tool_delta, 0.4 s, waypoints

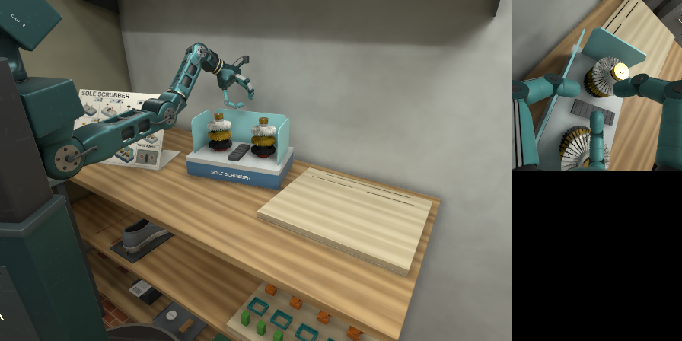R -25 299 1156, 65 70 -28, -39 -1 -92, 43, tips 0 -31 137, 26 15 137, -26 15 137. Base. Camera 1366, 0 45 89, 100 0 0

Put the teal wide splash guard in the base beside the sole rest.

R554566477499500500507t500497500i503502501m497502501 B500500500
